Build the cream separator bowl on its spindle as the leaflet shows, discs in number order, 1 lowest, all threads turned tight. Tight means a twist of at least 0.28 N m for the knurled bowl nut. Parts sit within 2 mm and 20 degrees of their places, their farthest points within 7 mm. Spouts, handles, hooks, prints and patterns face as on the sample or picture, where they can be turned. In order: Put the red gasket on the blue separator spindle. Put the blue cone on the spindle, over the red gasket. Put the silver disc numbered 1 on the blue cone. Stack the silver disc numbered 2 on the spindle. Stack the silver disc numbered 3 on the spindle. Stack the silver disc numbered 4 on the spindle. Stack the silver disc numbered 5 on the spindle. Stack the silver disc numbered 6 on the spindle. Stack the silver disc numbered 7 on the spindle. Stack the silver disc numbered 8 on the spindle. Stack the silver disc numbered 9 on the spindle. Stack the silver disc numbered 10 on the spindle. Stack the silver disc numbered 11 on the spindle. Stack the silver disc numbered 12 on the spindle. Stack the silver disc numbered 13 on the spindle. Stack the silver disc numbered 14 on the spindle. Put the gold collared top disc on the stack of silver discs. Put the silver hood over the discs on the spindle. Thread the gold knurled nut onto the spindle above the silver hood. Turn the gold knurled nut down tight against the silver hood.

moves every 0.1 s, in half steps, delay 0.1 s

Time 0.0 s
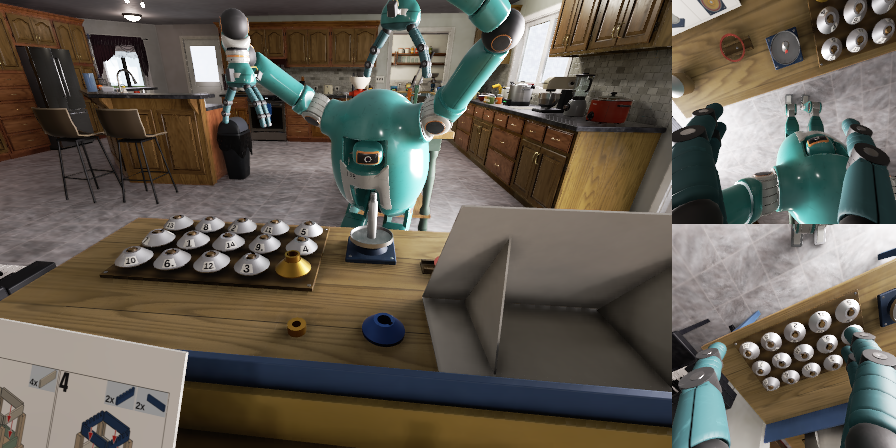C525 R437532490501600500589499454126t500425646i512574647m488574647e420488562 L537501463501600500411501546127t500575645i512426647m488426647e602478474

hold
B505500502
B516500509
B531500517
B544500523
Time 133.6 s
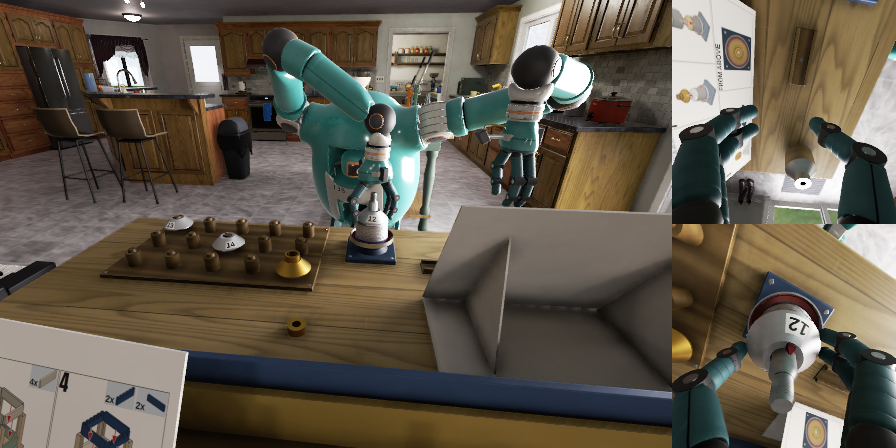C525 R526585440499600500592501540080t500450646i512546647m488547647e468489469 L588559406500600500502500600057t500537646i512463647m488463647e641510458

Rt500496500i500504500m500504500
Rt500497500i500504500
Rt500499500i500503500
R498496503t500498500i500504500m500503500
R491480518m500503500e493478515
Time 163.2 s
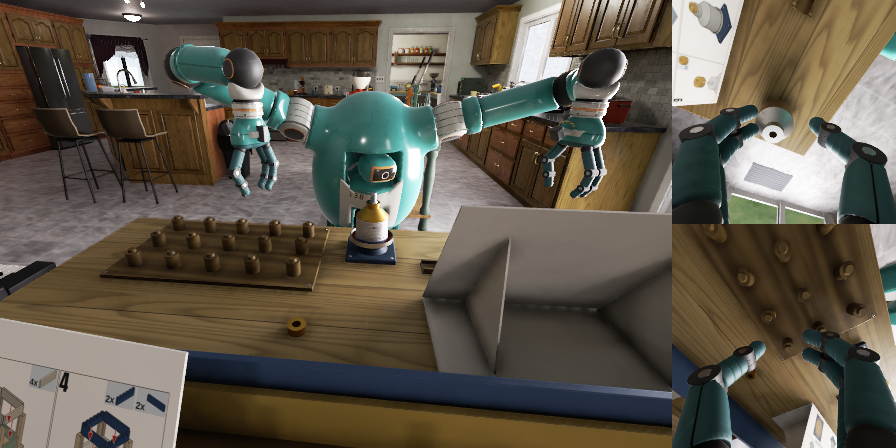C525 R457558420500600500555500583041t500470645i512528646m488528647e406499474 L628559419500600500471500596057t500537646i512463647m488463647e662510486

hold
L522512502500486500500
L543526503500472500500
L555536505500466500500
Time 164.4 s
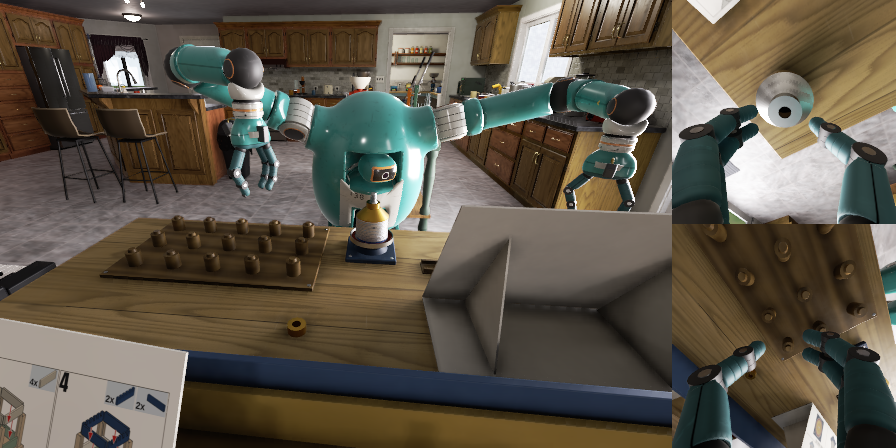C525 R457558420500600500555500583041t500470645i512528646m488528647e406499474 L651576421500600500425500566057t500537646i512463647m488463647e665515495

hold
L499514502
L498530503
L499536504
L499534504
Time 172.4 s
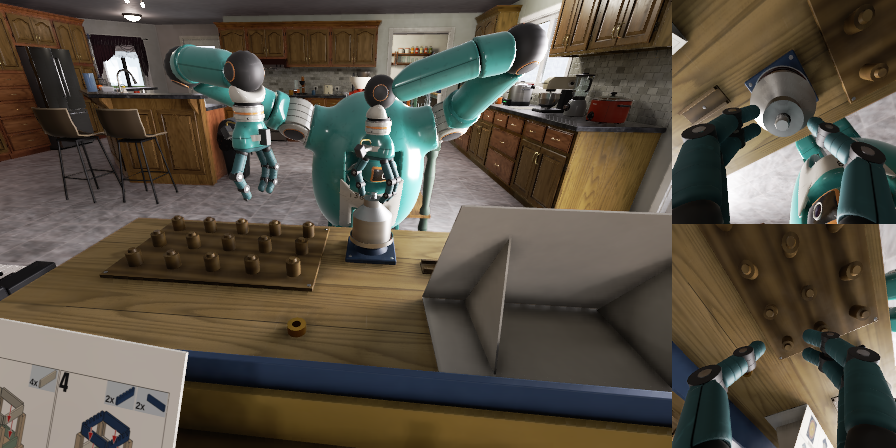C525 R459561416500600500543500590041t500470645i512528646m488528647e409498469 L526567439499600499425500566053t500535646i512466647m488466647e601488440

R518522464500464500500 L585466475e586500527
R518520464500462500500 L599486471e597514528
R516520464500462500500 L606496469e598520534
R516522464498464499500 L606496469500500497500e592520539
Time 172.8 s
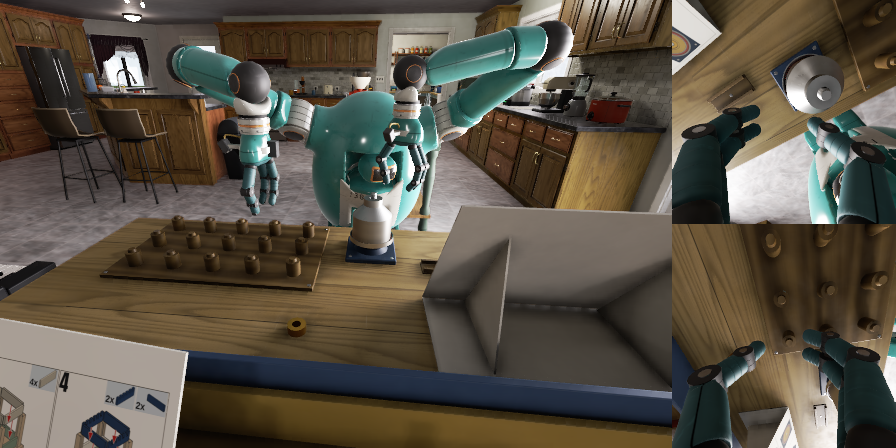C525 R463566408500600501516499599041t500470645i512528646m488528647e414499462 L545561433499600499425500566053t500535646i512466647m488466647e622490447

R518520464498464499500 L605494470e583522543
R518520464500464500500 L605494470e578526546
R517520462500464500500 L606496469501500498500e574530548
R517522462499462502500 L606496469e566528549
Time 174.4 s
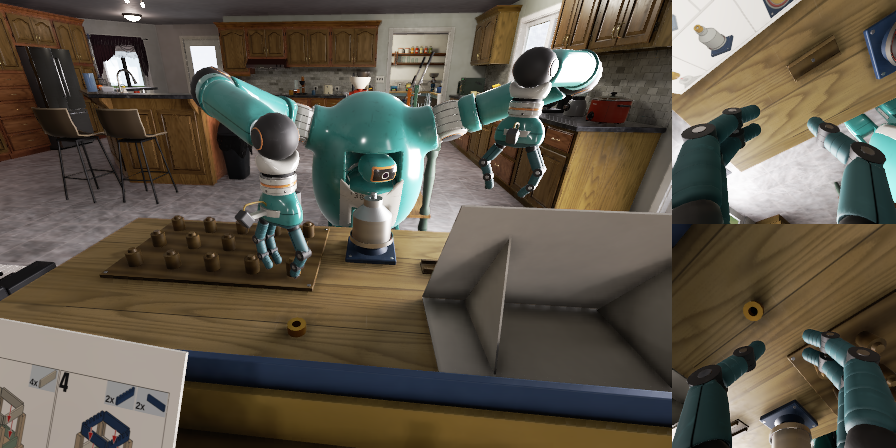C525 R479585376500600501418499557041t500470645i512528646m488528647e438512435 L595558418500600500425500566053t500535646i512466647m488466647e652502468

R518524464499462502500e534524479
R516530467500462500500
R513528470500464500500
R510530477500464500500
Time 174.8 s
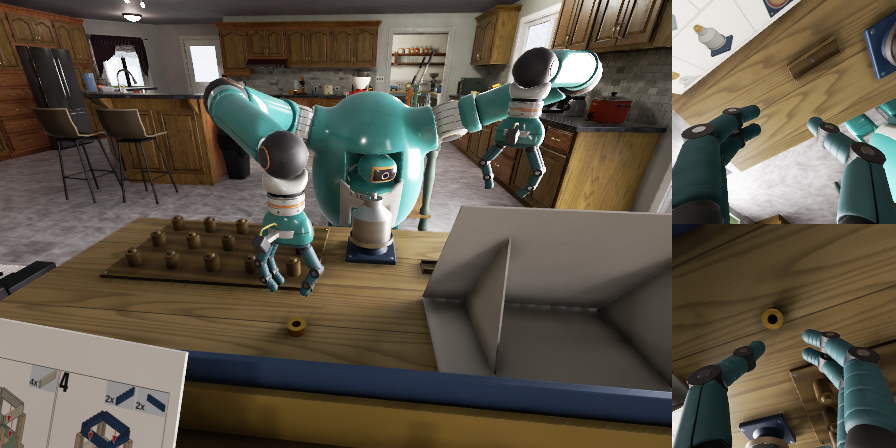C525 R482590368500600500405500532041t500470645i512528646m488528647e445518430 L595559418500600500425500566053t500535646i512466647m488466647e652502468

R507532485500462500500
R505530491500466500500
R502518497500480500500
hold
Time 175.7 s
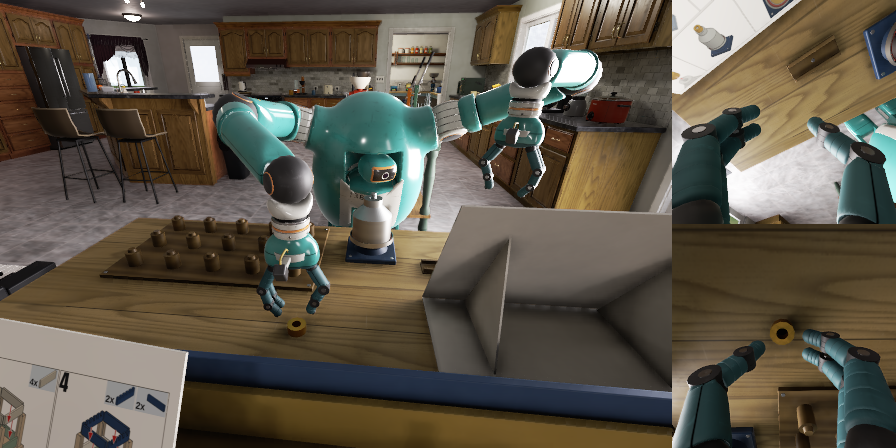C525 R484597365500600500400500506041t500470645i512528646m488528647e448524428 L595558418500600500425500566053t500535646i512466647m488466647e652502468

R504534501499500502500
R504536501
R504530501
R503526500
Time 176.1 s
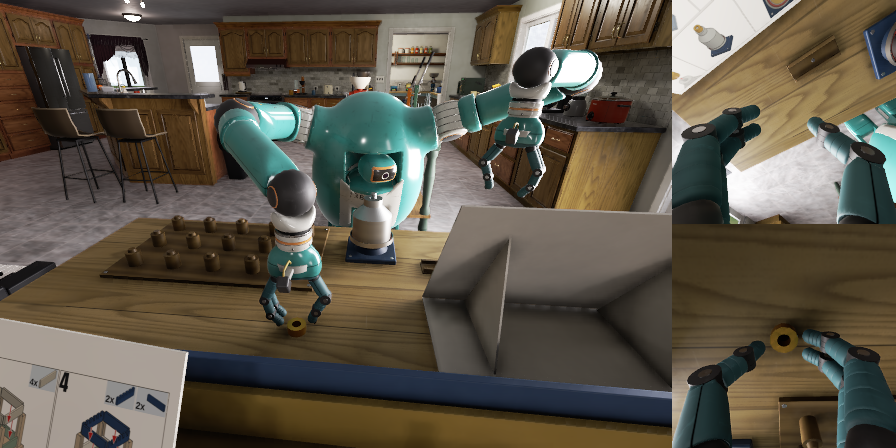C525 R485604365499600500400499506041t500470645i512528646m488528647e448527428 L595559418500600500425500566053t500535646i512466647m488466647e652502468

R500518500
hold
R500502500
R500500500t500504500i500496500m500496500
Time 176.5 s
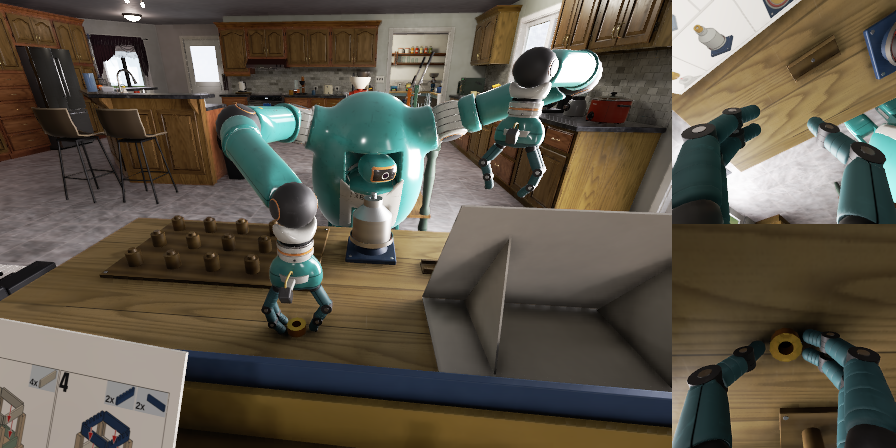C525 R485607365499600500400499506041t500470645i512528646m488528647e449529427 L595558418500600500425500566053t500535646i512466647m488466647e652502468

Rt500505500i500495500m500495500
Rm500495500
Rt500505500i500495500m500495500
Rt500505500i500495500m500495500
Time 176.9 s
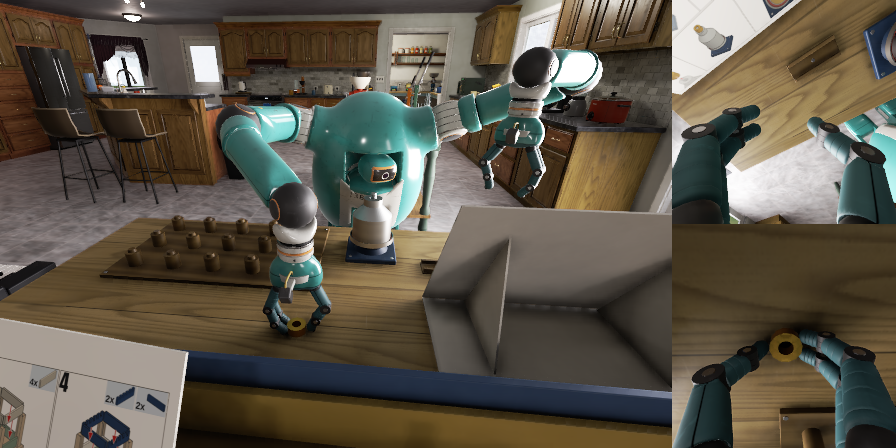C525 R485607365499600500400499506031t500476645i512524646m488523647e449529427 L595559418500600500425500566053t500535646i512466647m488466647e652502468

Rt500505500i500495500m500495500
Rt500504499i500497499m500497499
Rt500512495i500491497m500491497
Rt500520491i500485494m500485494
Rt500521491i500484494m500484494
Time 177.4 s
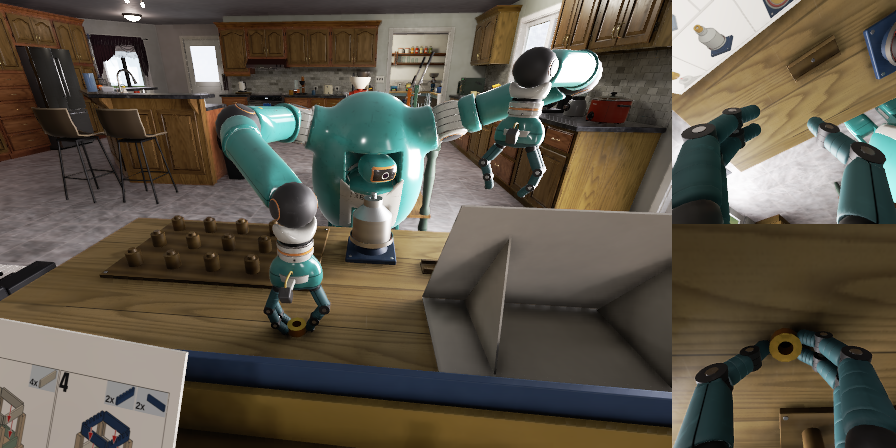C525 R485607365499600500400499506026t500478645i512522646m488521646e449529427 L595559418500600500425500566053t500535646i512466647m488466647e652502468

Rt500521492i500483495m500483494
Ri500484495
hold
hold
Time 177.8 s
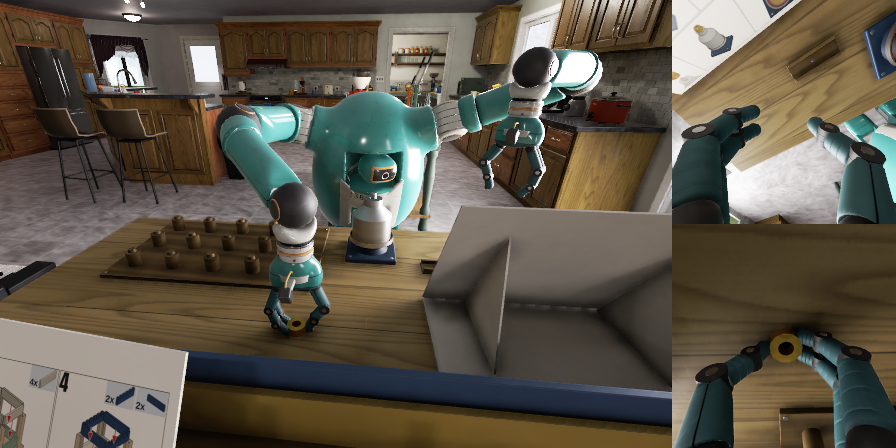C525 R485607365499600500400499506026t500478645i512521646m488521646e449529427 L595558418500600500425500566053t500535646i512466647m488466647e652502468

R500474500500498500500
R500450500500494500500
R502446504500482500500
R505458509500468500500
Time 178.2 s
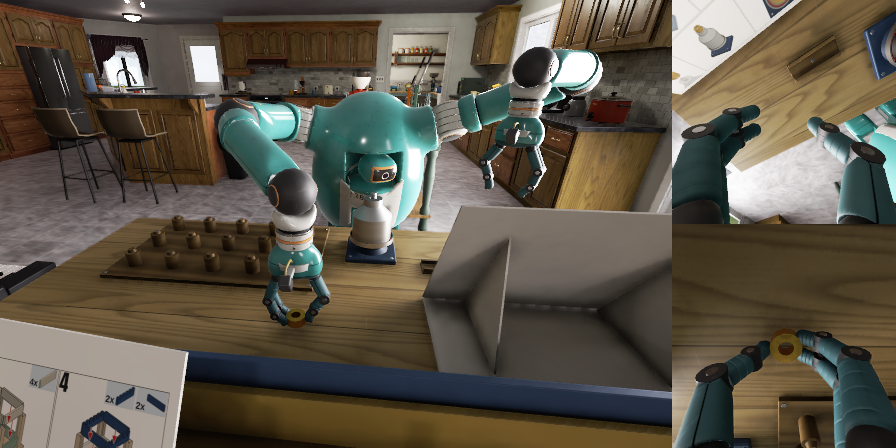C525 R485599365500600500400500500026t500478645i512521646m488521646e448524428 L595558418500600500425500566053t500535646i512466647m488466647e652502468

R509464515500462500500
R511468521501460498500
R515472527503462500500
R518474532502462501500e489474511
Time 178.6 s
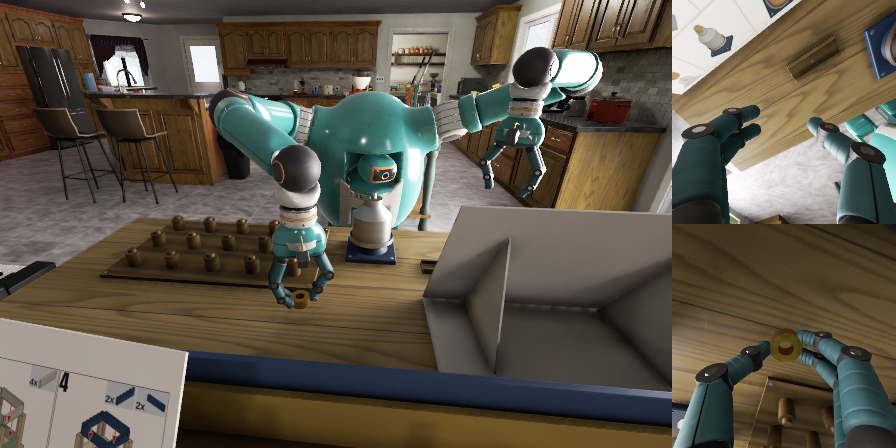C525 R487592370500600500404500471026t500478645i512521646m488521646e445520430 L595558418500600500425500566053t500535646i512466647m488466647e652502468

R520478536500462500500
R520478536500462500500
R519480538503462500500
R520478536503462500500
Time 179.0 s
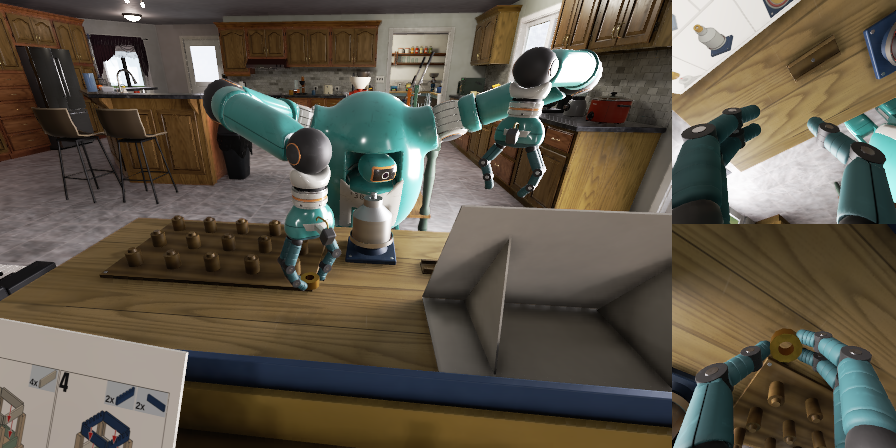C525 R492587378500600500417500444026t500478645i512521646m488521646e442516432 L595559418500600500425500566053t500535646i512466647m488466647e652502468

R520478533500462500500
R520480536500462500500
R520480536503462500500
R518478535503462500500
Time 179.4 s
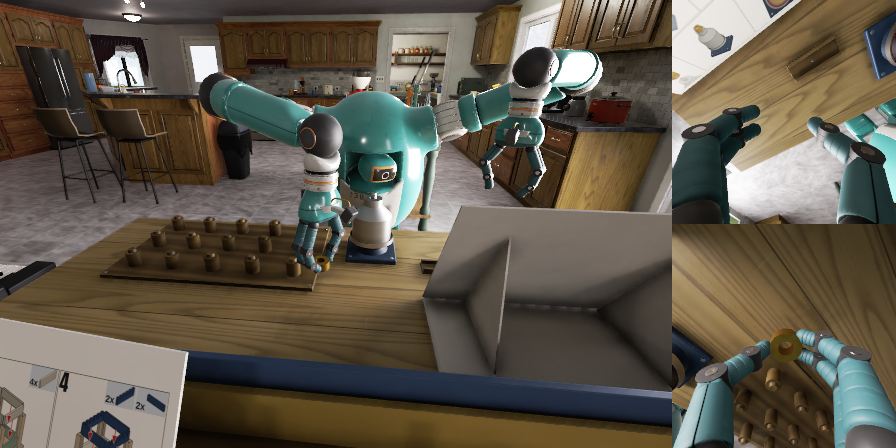C525 R496583386500600500437500423026t500478645i512521646m488521646e440513434 L595558418500600500425500566053t500535646i512466647m488466647e652502468

R520478536500460500500
R520478536500460500500e495484506
R520480536502462501500e502482507
R520480536503464500500
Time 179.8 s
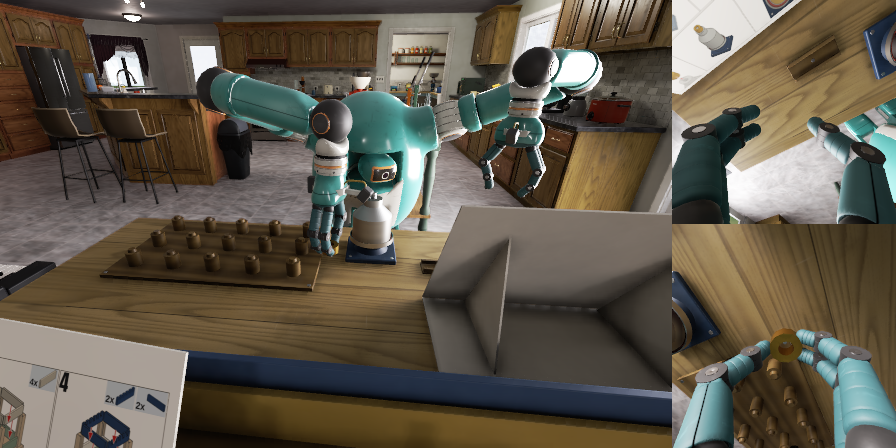C525 R500578393500600499463499407026t500478645i512521646m488521646e439510435 L595558418500600500425500566053t500535646i512466647m488466647e652502468

R520478536503462500500
R520478533500462500500
R521478534500462500500
R520478536500462500500
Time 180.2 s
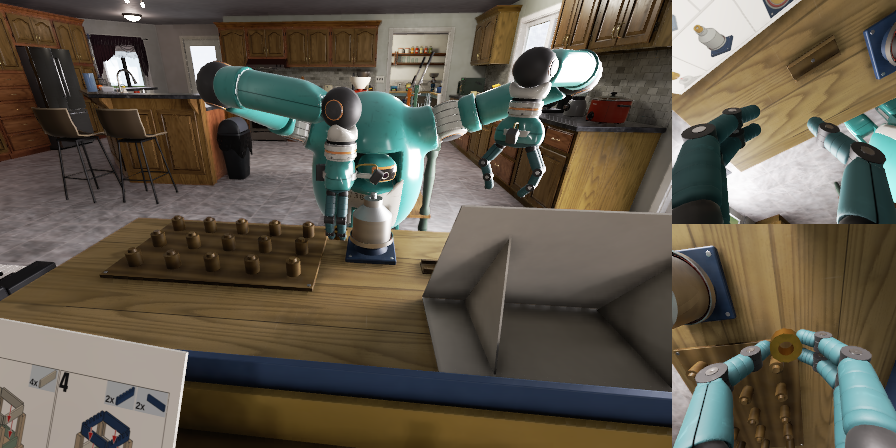C525 R505573401500600500491500400026t500478645i512521646m488521646e439508436 L595558418500600500425500566053t500535646i512466647m488466647e652502468

R520478536500462500500
R518480535503462500500
R520480536503462500500e505486504
R520478536500462500500
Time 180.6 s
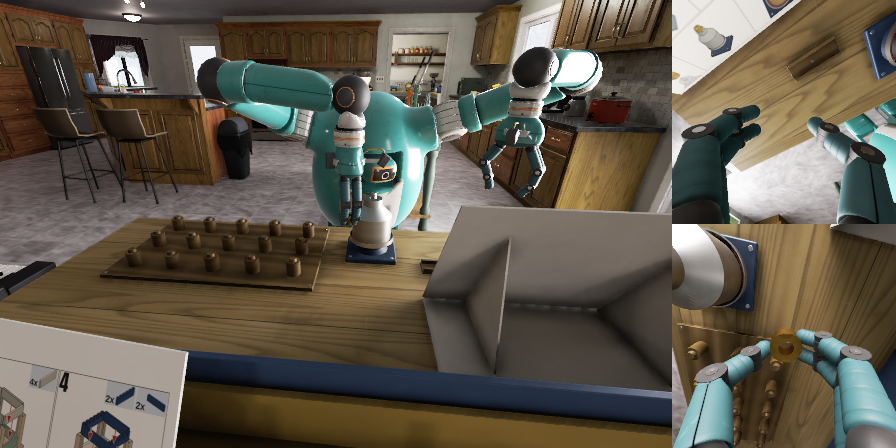C525 R509569409500600500520500402026t500478645i512521646m488521646e439505437 L595558418500600500425500566053t500535646i512466647m488466647e652502468

R520478536500462500500
R520480536502462501500
R521482534502462501500
R520484536501462498500
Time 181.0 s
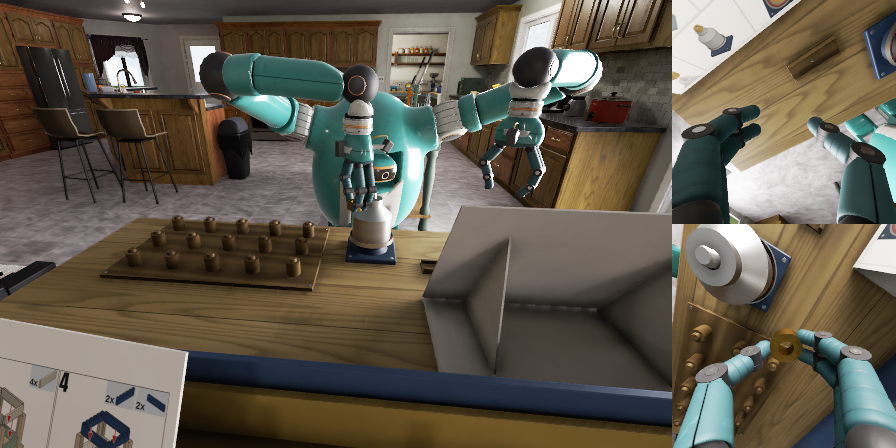C525 R513564417500600500548500412026t500478645i512521646m488521646e441503437 L595559418500600500425500566053t500535646i512466647m488466647e652502468

R522486537501462498500
R522488537500460500500e511492499
R522490537500460500500e516488500
R522492540502462501500
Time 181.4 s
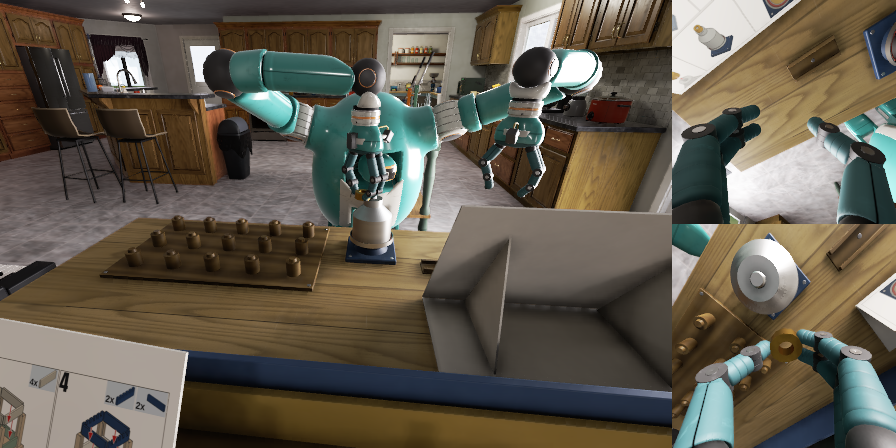C525 R518562425500600499572499430026t500479645i512521646m488521646e444502437 L595558418500600500425500566053t500535646i512466647m488466647e652502468

R522494540502462501500
R523496539500462500500
R522498540500462500500
R522500540501462498500
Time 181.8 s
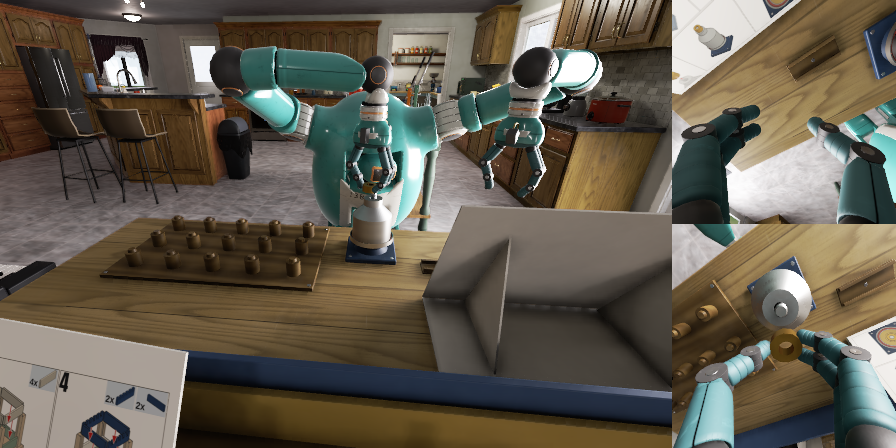C525 R523561434500600499589500454026t500479645i512521646m488521646e448501435 L595559418500600500425500566053t500535646i512466647m488466647e652502468

R517508534501468498500
R515516527500476500500e518504494
R509512515502486501500e514496498
Re503498500
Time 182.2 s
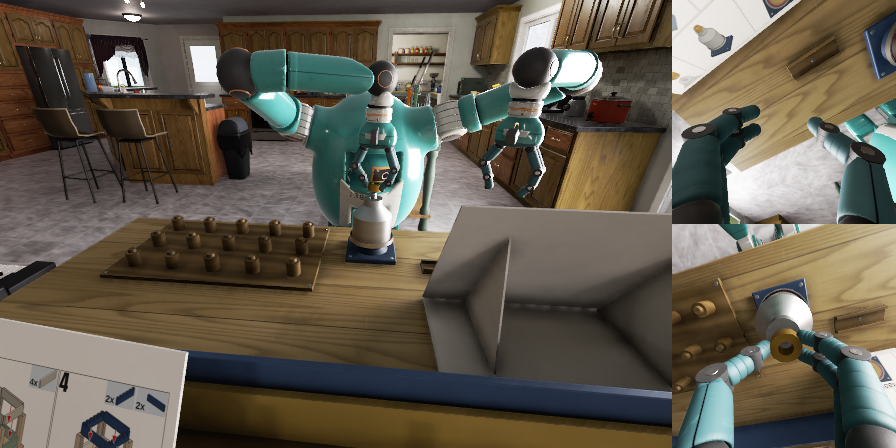C525 R526563440500600500596500471026t500479645i512521646m488521646e451502434 L595559418500600500425500566053t500535646i512466647m488466647e652502468

hold
hold
R497504498
R494508495
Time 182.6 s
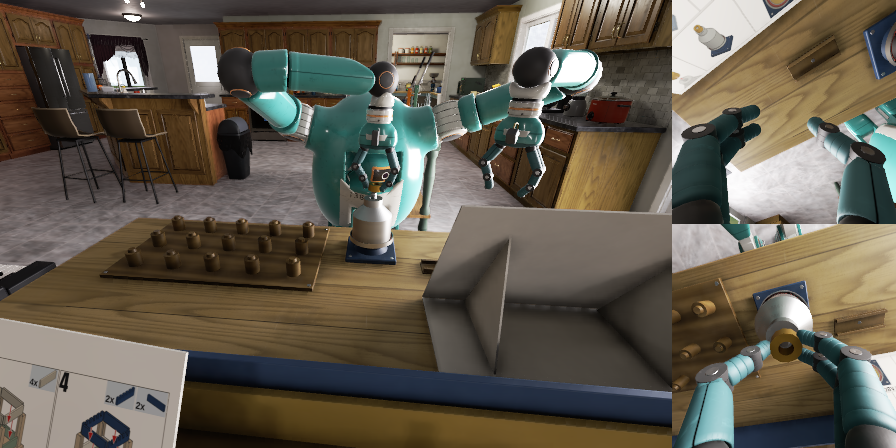C525 R526563440500600500596500472026t500479645i512521646m488521646e451502434 L595558418500600500425500566053t500535646i512466647m488466647e652502468

R495512496
R498512499
R499510502
R500508500
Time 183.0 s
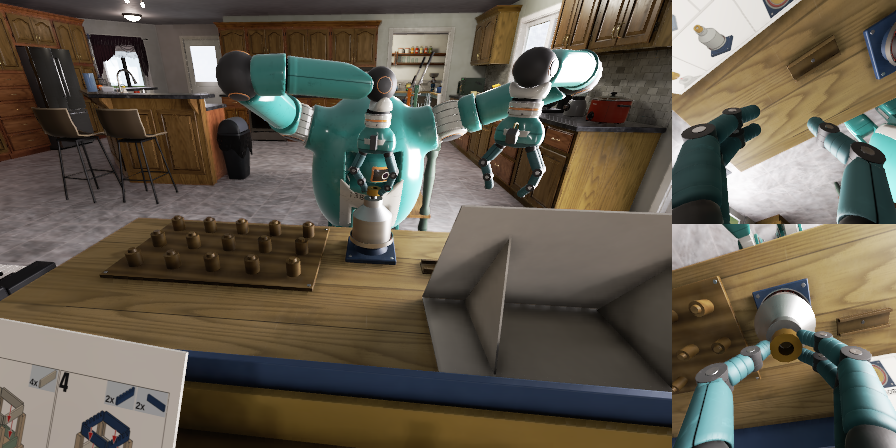C525 R525566439500600500596500471026t500479645i512521646m488521646e450504433 L595559418500600500425500566053t500535646i512466647m488466647e652502468

hold
hold
R499502502500506500500
R499502502500536500500
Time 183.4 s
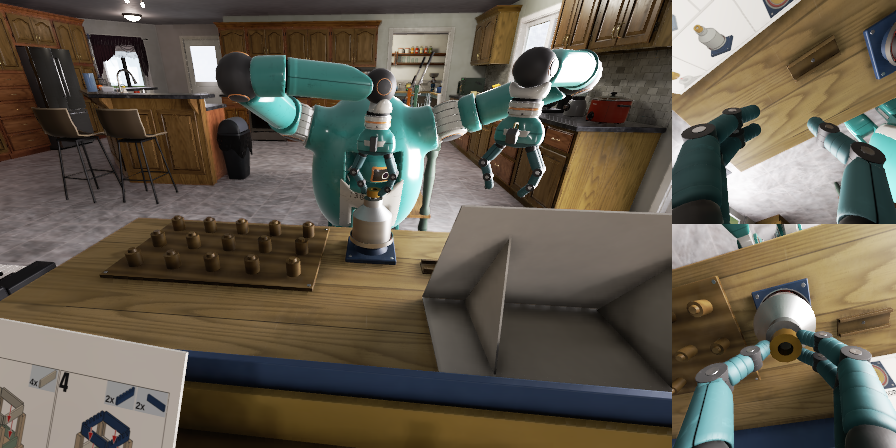C525 R525566439501600500595499470026t500478645i512521646m488521646e450504433 L595558418500600500425500566053t500535646i512466647m488466647e652502468

R499502502499570502500
R499502502499586502500
R502502501500588500500
R500502500500588500500
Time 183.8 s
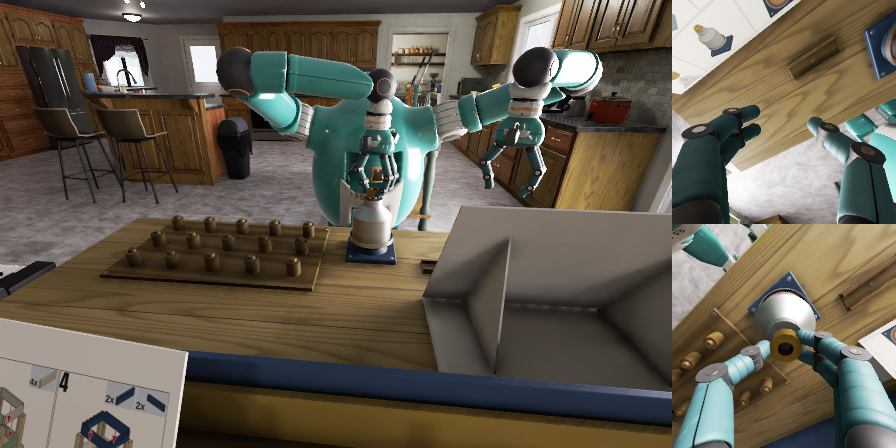C525 R525566440500600500563500422025t500478645i512521646m488521646e451501434 L595559418500600500425500566053t500535646i512466647m488466647e652502468

R500502500500588500500
R502502501500590500500
R500500500498588499500
R500502500498588499500
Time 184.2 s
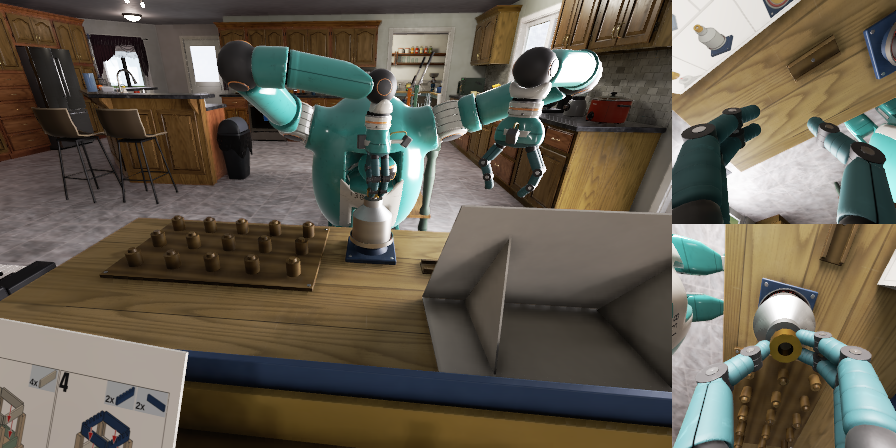C525 R525567440500600500502500400025t500478645i512521646m488521646e451498436 L595559418500600500425500566053t500535646i512466647m488466647e652502468

R500502500500590500500
R501502498500588500500
R501502498500588500500
R501500498498588499500
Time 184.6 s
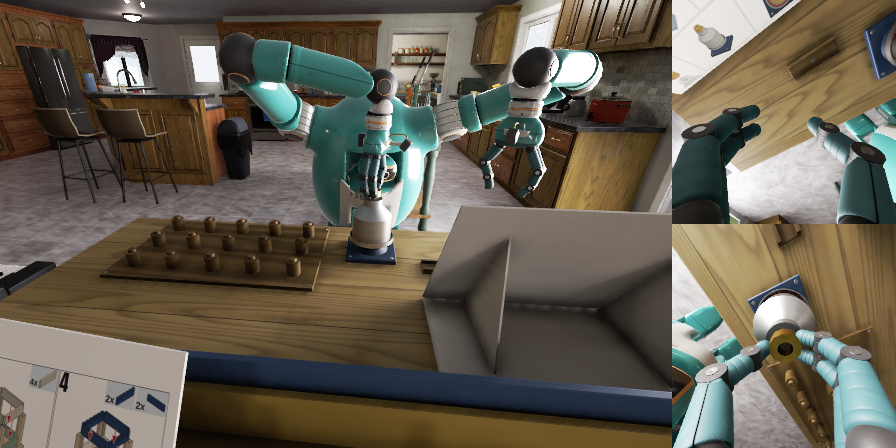C525 R526567440500600500439500420025t500478645i512521646m488521646e452495438 L595559418500600500425500566053t500535646i512466647m488466647e652502468

R501502498498588499500
R500502497500588500500
R500500497501588498500
R500502497498588499500
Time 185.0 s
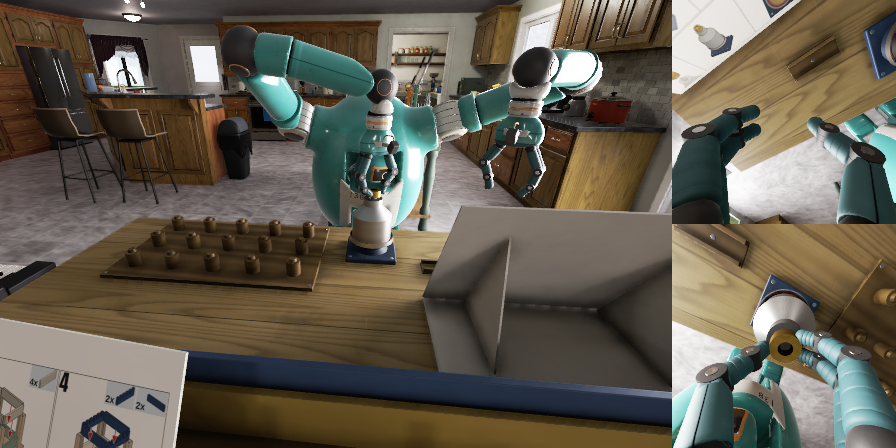C525 R526567440500600500403500475025t500478645i512520646m488521646e453491440 L595559418500600500425500566053t500535646i512466647m488466647e652502468

R500502497498588499500
R500502497500590500500
R500502497500588500500
R498500496498588499500
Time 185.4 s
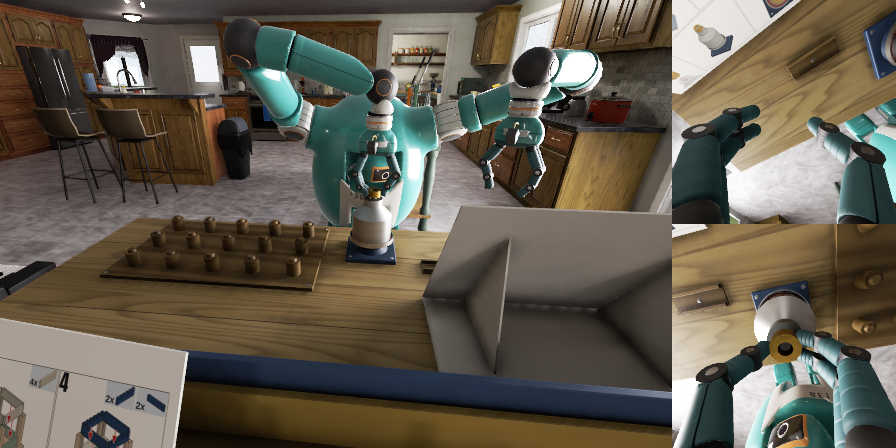C525 R526567439500600500408500540025t500478645i512520646m488521646e454487442 L595558418500600500425500566053t500535646i512466647m488466647e652502468

R497500498498588499500
R497502498498588499500
R498502496498588499500
R497502498500588500500
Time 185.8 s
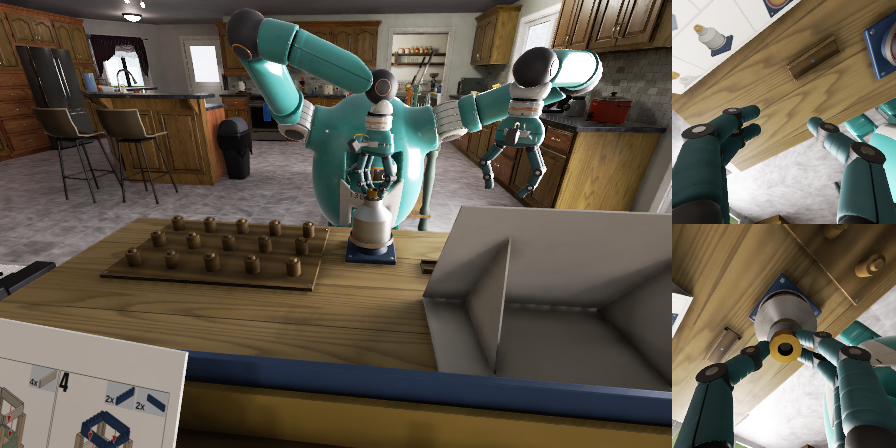C525 R526567439500600500453500588025t500478645i512520646m488521646e455483445 L595558418500600500425500566053t500535646i512466647m488466647e652502468

R497502498500588500500
R497502498498588499500
R497502498498590499500
R497502498500588500500
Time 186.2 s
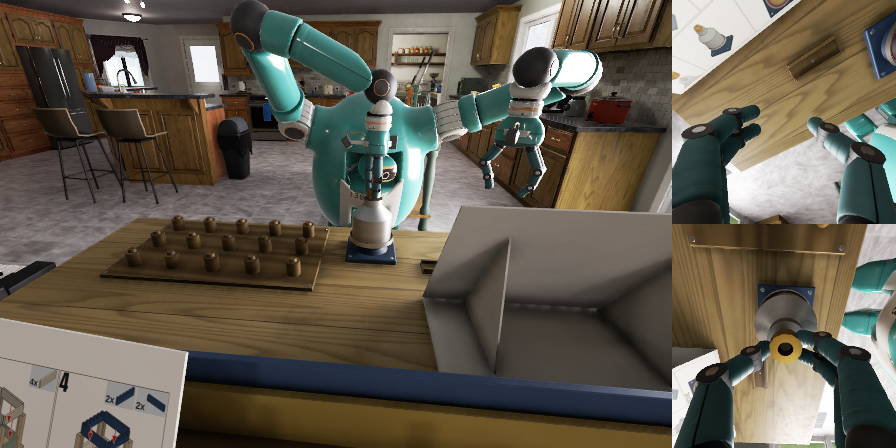C525 R526567439501600500518500598025t500478645i512520646m488521646e457478449 L595558418500600500425500566053t500535646i512466647m488466647e652502468

R497502498500588500500
R496502499497588500500
R496502499497588500500
R496502499500588500500
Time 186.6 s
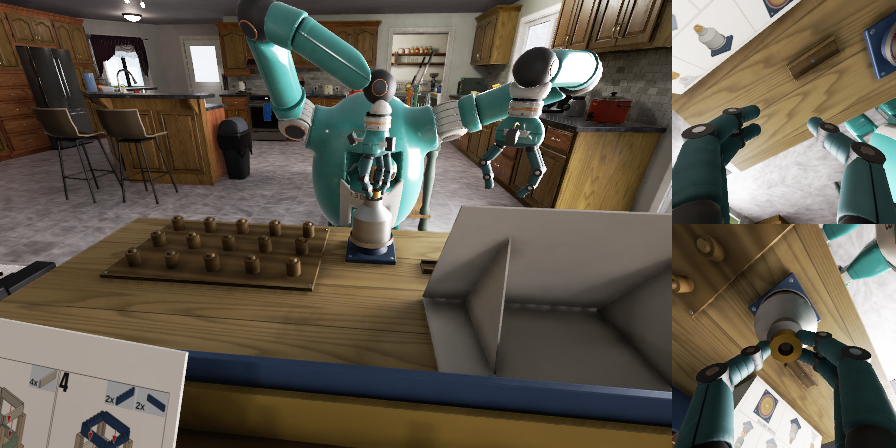C525 R525567439500600500575500566025t500479645i512521646m488521646e461473453 L595558418500600500425500566053t500535646i512466647m488466647e652502468

R496502499500588500500
R498504499500582500500
R498502499499550502500
R497502498499518502500
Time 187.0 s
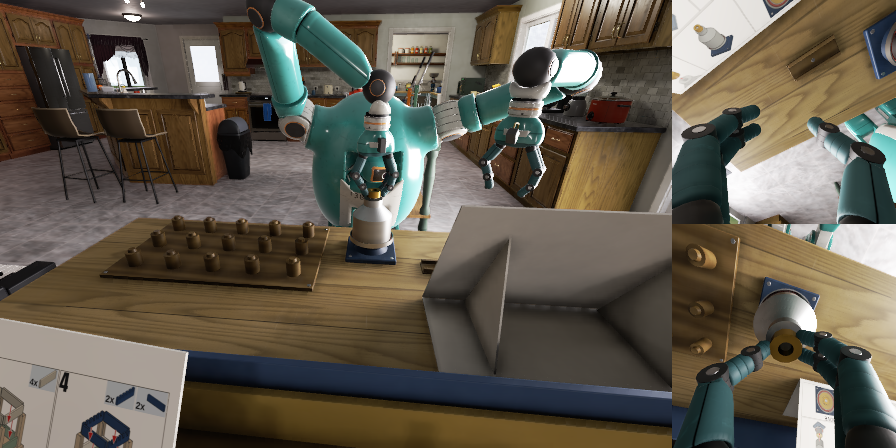C525 R525567440500600500598500518025t500479645i512521646m488521646e464469458 L595558418500600500425500566053t500535646i512466647m488466647e652502468

hold
hold
R498500499500500500500
hold
hold
